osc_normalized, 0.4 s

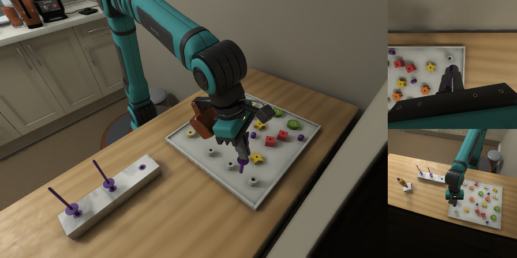R 791 -27 140, 32 11 -94, 32 -95 0, 5. Camera 975 -306 540, -58 42 -70, 63 77 -6

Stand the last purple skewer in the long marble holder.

[-0.474, -0.350, 0.004, 0.009, -0.008, -0.082, 1.00]
